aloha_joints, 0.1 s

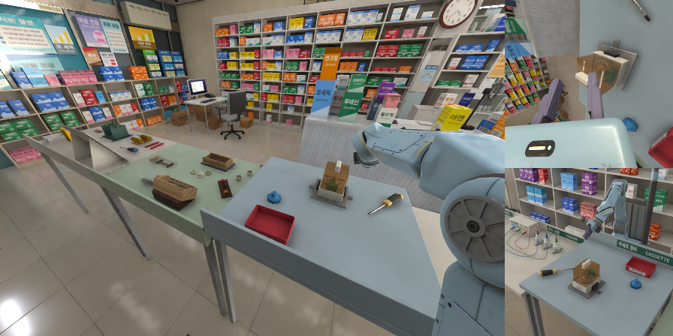R joints -18 18 -3 88 -48 42 -74, 662 103 248, 72 -18 -67, -69 -28 -67, 40. Torso joints 579. Base. Camera 19 226 552, 75 39 -53, 47 -89 0
[-0.323, 0.310, -0.046, 1.538, -0.841, 0.735, -1.288, 0.56, 0.579, 0.000, 0.000, 0.000]

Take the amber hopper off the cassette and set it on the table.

[-0.316, 0.349, -0.030, 1.549, -0.958, 0.556, -1.437, 0.56, 0.579, 0.000, 0.000, 0.000]
